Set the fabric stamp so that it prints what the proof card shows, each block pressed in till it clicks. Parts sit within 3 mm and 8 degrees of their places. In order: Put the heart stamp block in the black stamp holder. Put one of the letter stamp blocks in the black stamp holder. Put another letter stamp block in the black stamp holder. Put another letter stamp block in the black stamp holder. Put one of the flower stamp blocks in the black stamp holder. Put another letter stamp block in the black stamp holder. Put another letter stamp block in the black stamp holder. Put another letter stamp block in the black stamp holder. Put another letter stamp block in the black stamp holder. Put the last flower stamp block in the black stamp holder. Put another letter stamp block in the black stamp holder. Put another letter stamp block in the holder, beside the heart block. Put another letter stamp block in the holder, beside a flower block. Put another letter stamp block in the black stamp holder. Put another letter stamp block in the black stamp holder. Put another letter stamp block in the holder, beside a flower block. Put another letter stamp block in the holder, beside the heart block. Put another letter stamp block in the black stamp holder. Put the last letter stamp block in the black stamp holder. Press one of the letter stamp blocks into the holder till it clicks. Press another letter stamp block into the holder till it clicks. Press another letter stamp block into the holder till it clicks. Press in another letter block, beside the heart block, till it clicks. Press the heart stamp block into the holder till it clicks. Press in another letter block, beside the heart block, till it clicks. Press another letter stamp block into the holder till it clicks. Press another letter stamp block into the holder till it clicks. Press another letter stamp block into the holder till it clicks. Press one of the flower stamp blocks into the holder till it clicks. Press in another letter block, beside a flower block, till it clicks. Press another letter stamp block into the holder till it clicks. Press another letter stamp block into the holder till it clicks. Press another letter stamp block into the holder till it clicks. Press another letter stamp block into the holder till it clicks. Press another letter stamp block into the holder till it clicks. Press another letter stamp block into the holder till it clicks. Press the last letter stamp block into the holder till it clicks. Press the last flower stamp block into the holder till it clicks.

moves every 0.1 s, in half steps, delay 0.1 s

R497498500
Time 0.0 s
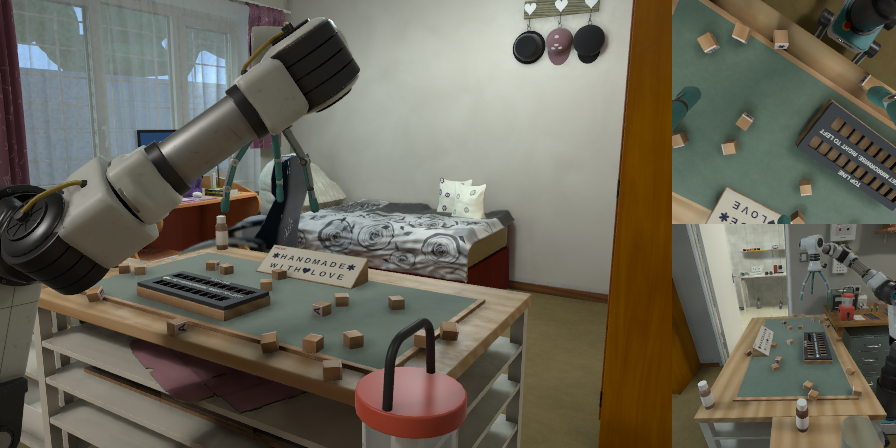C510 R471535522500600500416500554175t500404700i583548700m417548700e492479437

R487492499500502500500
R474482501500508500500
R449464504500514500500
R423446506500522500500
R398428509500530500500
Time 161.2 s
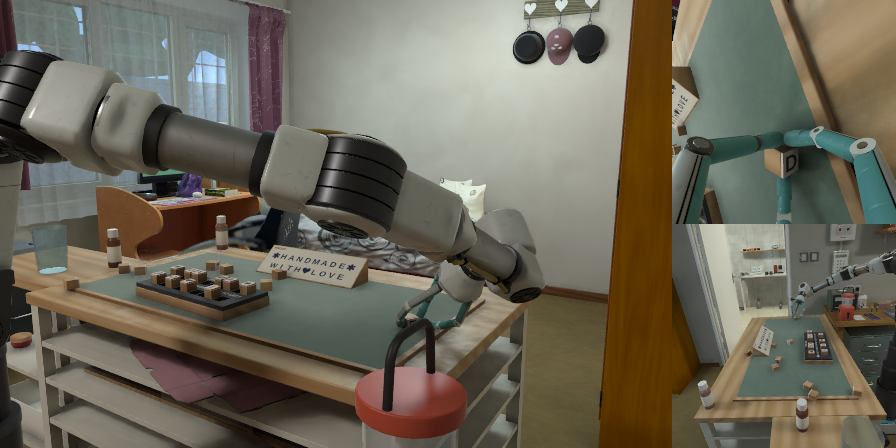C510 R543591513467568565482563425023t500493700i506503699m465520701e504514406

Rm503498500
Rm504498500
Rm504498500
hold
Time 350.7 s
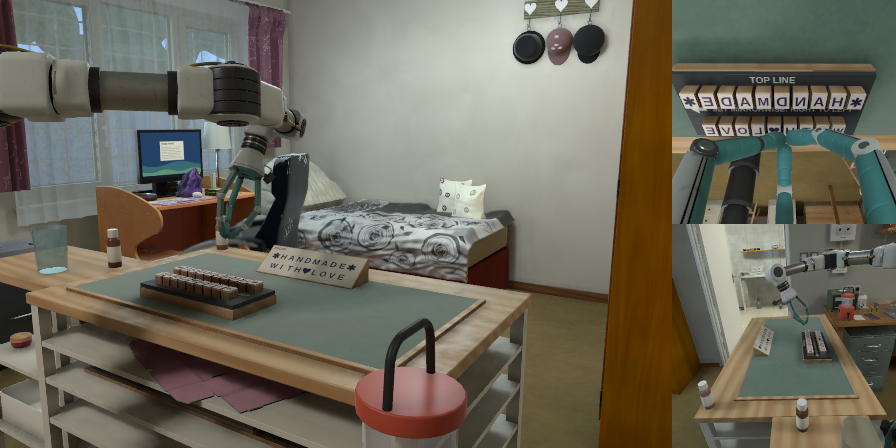C510 R441559567475590465544479413002t500495701i507505700m493505700e454483502

R562550404549500465500
R556552410544500469500e491502327
R548552423536500474500e484512354
R533554447524500483500e486520404
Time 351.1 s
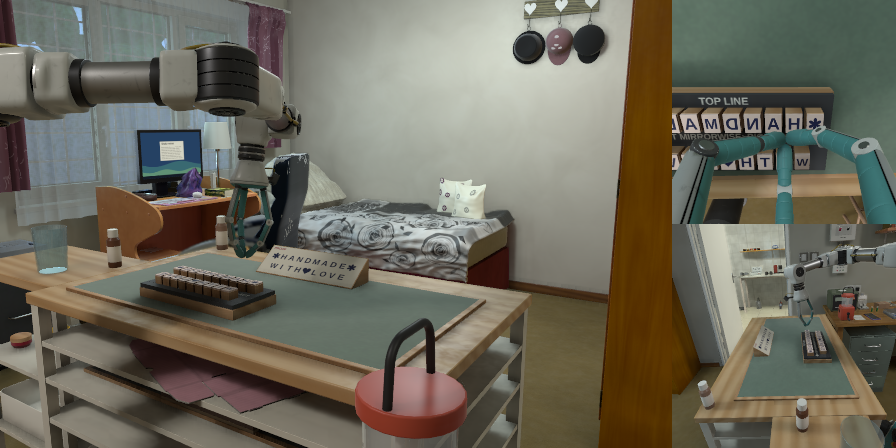C510 R452568554493599489542493409002t500495701i507505700m493505700e456479474

R519552469
R510544486
R502534496
R499532498
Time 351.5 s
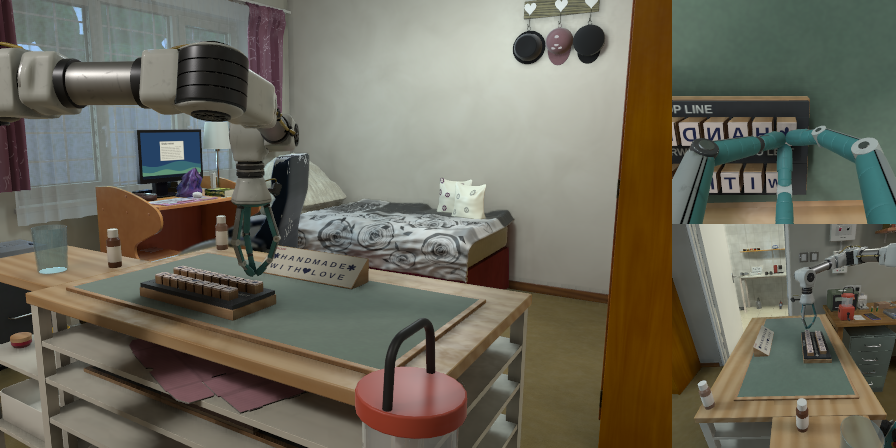C510 R457576548501600500542500409002t500495701i507505700m493505700e454482461

R498534497
R497536500
R499542496
R500542497498500501500m501500501
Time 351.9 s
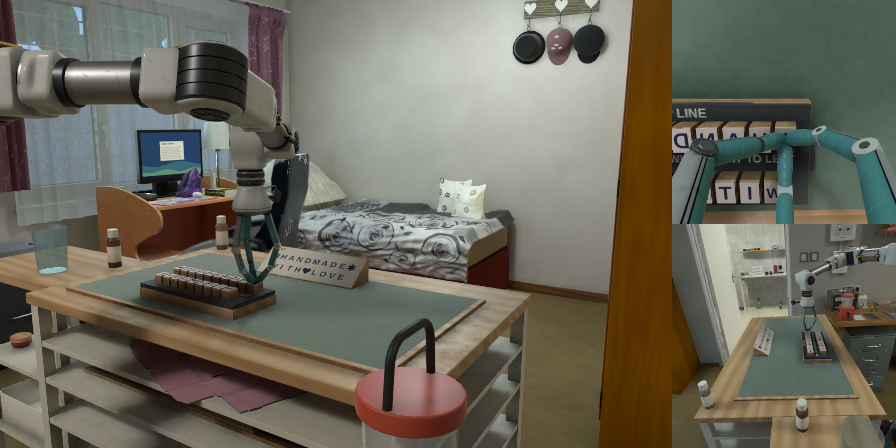C510 R457580548501600501541500409001t500497700i507505699m493506699e455481462

R502538496m501499501
R502518496
R502496496e500506493
R502486496
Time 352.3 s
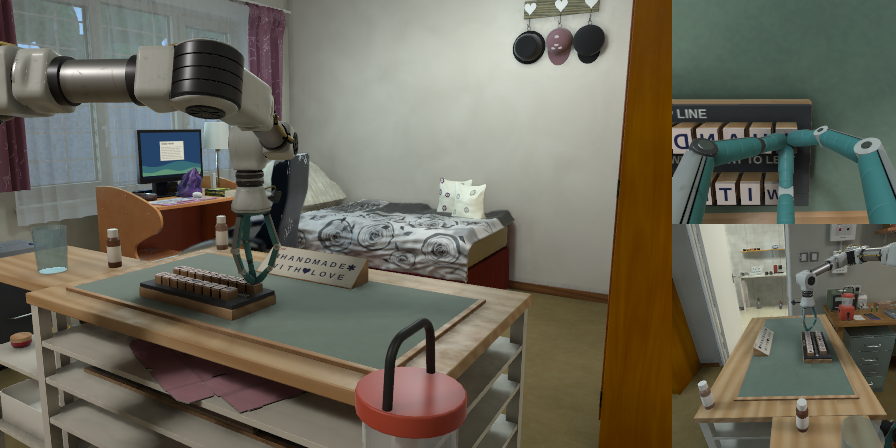C510 R457580548501600501541501409001t500497699i508506699m493506699e455481463

R500482497
R499482498
hold
hold
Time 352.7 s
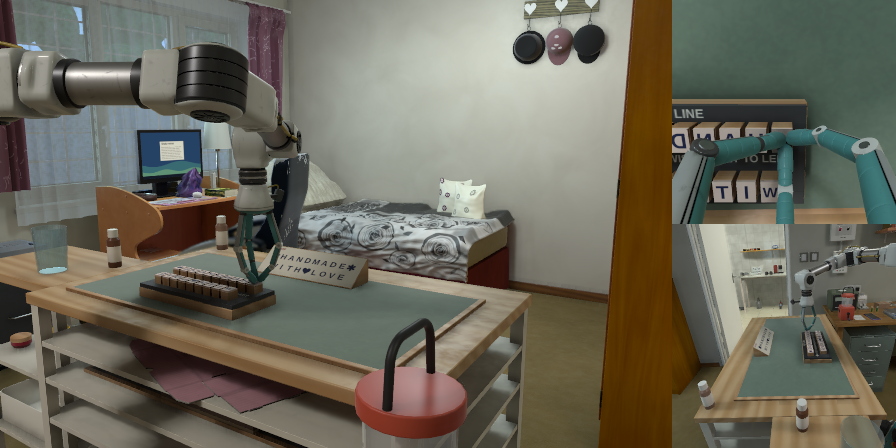C510 R458579548500600500542500409002t500495701i508505700m493505700e455482462

hold
hold
hold
R497484500
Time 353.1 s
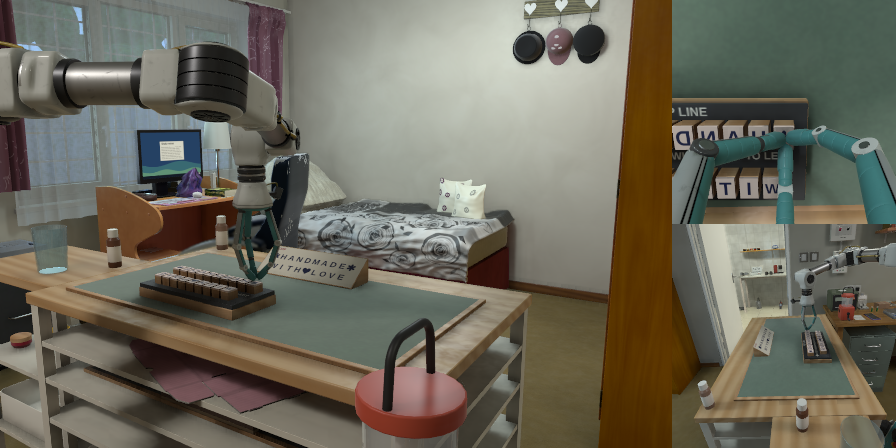C510 R457578548500600500541500409002t500495701i508505700m493505700e454482461

R497468500498500501500
R495446503493500505500
R493430510487500509500
R489418523477500516500
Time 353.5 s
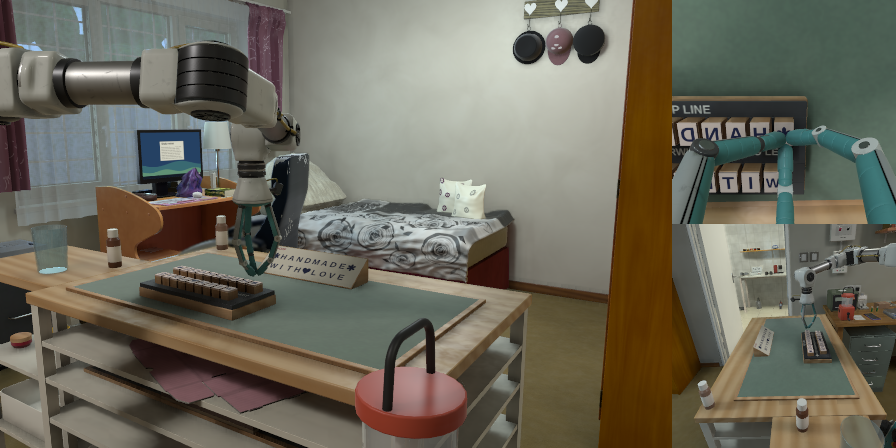C510 R457574548500600499541500409002t500495701i508505700m493505700e454481461

R482412537467500523500
R472418554461500528500
R463428568458500530500
R455444579456500531500
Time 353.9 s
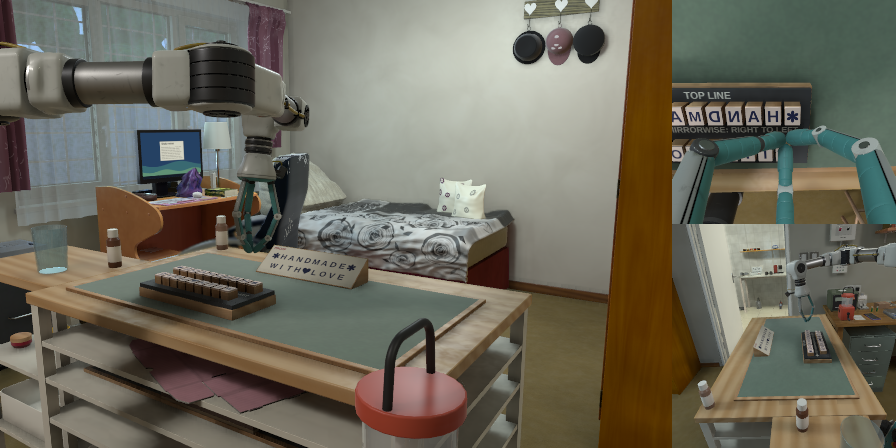C510 R455561552489598485542491410002t500495701i508505700m493505700e456480473

R449460583458500530500
R446476583463500527500
R449488576469498522500
R457498560477498516500
